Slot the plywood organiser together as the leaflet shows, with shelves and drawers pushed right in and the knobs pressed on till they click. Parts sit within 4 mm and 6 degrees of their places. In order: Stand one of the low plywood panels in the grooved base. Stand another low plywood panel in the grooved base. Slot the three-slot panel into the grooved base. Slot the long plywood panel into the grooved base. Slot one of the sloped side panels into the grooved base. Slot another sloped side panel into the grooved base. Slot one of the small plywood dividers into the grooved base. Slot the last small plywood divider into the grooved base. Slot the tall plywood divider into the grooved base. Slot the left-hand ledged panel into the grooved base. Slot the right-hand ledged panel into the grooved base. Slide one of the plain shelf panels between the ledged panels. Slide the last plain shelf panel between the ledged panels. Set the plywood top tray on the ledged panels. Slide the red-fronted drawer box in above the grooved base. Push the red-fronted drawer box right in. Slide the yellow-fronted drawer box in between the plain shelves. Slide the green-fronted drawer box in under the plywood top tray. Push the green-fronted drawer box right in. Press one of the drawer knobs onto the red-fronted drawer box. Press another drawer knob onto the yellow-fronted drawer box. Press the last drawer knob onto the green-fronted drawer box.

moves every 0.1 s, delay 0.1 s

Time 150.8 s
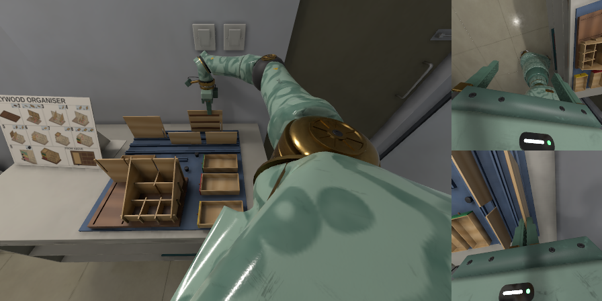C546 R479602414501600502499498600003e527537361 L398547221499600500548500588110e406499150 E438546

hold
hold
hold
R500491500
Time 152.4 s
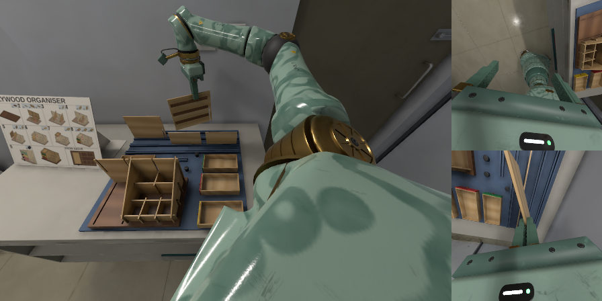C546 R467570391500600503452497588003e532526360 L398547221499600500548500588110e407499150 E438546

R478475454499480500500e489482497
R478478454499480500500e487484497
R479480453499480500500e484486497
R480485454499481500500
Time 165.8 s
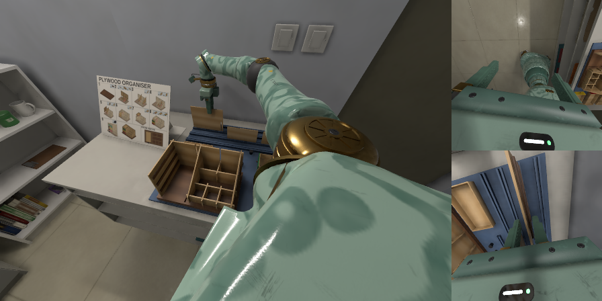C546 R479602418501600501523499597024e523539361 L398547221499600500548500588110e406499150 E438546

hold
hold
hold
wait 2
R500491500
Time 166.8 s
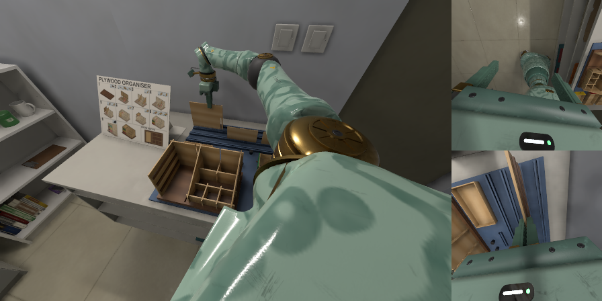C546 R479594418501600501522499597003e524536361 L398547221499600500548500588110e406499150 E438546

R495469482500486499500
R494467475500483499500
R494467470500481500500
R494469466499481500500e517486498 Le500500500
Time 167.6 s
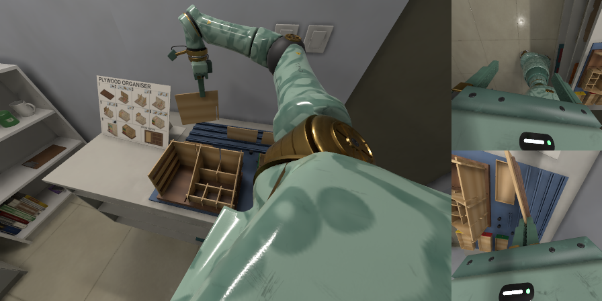C546 R474569395501600502474499597003e535526360 L398547221499600500548500588110e406499150 E438546

R496478457499480500500
R496481457499481500500
R496483456499480500500
R496485457499480500500
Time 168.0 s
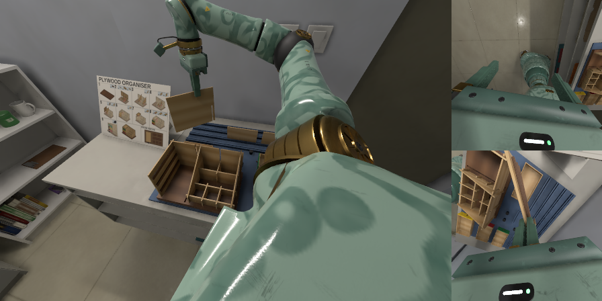C546 R472561377500600501448499586003e539524359 L398547221499600500548500588110e406499150 E438546

R496487457499480500500
R496490458499480500500
R497493460499480501500
R497495463499481501500
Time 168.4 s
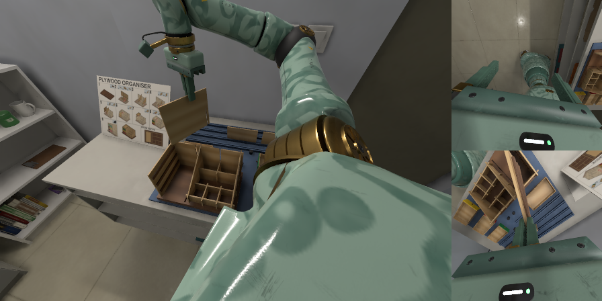C546 R470556362500600501428499570003e539522358 L398547221499600500548500588110e406499150 E438546

R497498464499481500500
R496501466499480500500
R496504469499480500500
R496508473500481500500
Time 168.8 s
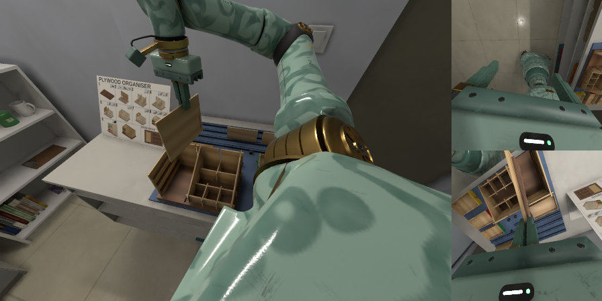C546 R468556345499600500410499544003e537521358 L398547221499600500548500588110e406499150 E438546

R497511478500483500500
R498512485499487500500
R499511493499493500500
R500507498
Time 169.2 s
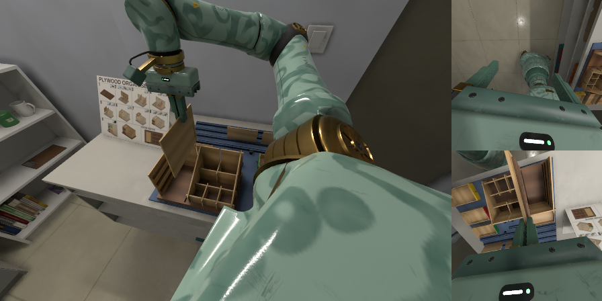C546 R467560338499600500403499525003e534521359 L398547221499600500548500588110e406499150 E438546

R500502499
hold
hold
hold
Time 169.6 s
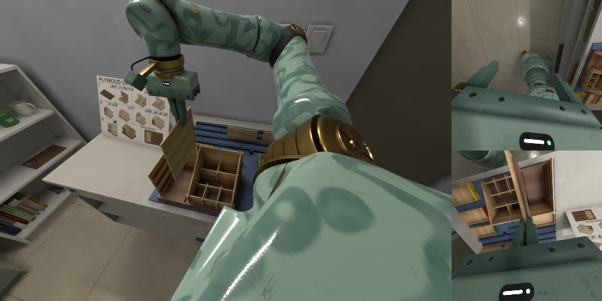C546 R466561337499600500403499523003e534522359 L398547221499600500548500588110e406499150 E438546

R499501501
R498503501
R499505500
R500508500
R501515500
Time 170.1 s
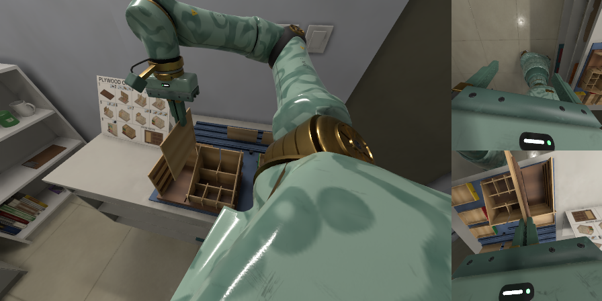C546 R466563338499600500403500523003e534522359 L398547221499600500548500588110e406499150 E438546

R501521499
R500526499
R500526500
R500522500e501505500
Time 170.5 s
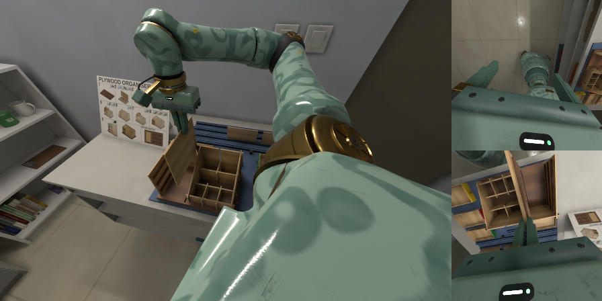C546 R466571337500600500403500523003e534526360 L398547221499600500548500588110e406499150 E438546

R501516500
R501508499
hold
hold
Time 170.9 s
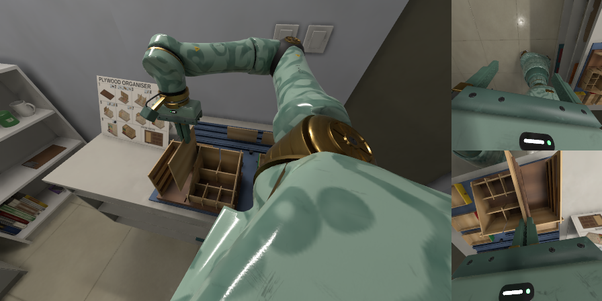C546 R466579337499600500403499523003e535528360 L397547221499600500548500588110e406500150 E438546

R500499500
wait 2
R500500500
R500501501
R500504501
R500508500
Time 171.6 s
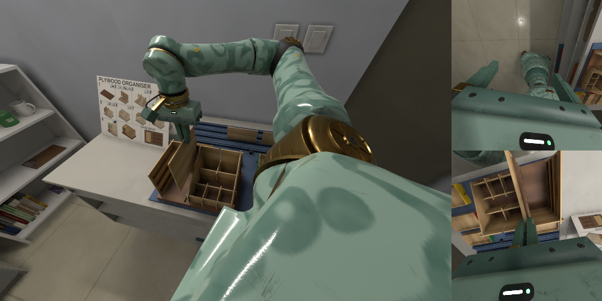C546 R466579338499600500403499523003e535528360 L397547221499600500548500588110e406500150 E438546

R501510500
R501511500
hold
R500502499
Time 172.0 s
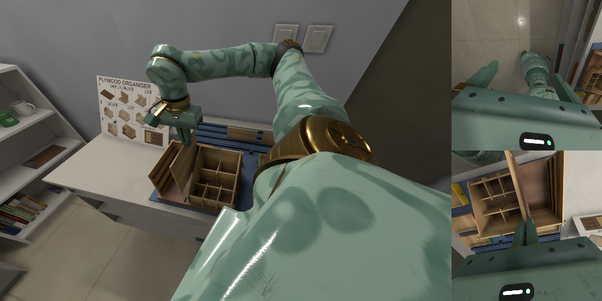C546 R466583338499600500403499523003e535529360 L397547221499600500548500588110e406500150 E438546

hold
hold
hold
R501506500
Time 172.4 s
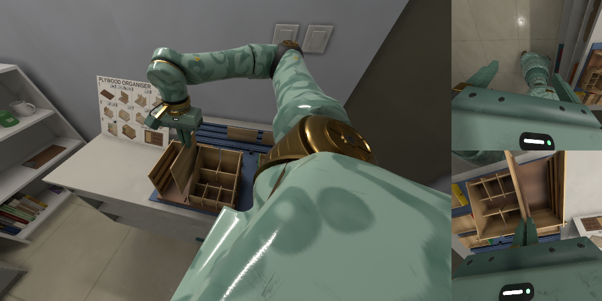C546 R466584338499600500403499523003e535530360 L397547221499600500548500588110e406499150 E438546

R500514500
R500521500
R501525499
R501523499
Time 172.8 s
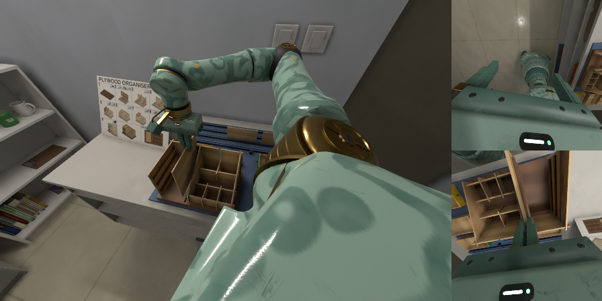C546 R466589338500600500403500523003e535531360 L397547221499600500548500588110e406499150 E438546

R500519500
R500514500499500500500
R501510499
R501506499
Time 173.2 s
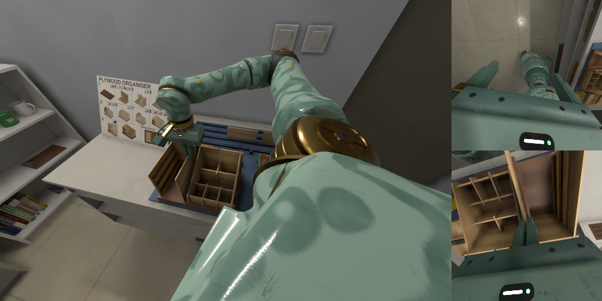C546 R466598338500600499403500523003e534534360 L397547221499600500548500588110e406499150 E438546

hold
hold
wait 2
R500501500500500500513
hold
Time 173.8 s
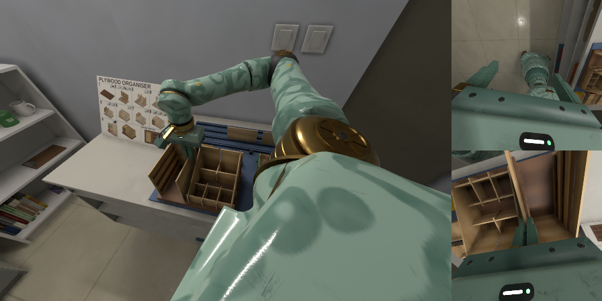C546 R466599338500600499403500523003e534535361 L397547221499600500548500588110e406500150 E438546

hold
hold
hold
hold
